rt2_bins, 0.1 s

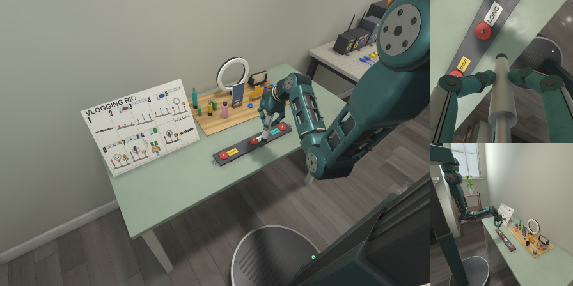R 374 -193 194, 1 0 -100, -99 15 -1, 19, tips 0 -17 151, 16 9 151, -15 9 151. Base. Camera 63 434 846, 46 -47 -76, -72 -70 0

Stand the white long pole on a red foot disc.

0 128 128 128 128 128 128 248 128 128 128 128 128 128 128 128 128 128 128 128
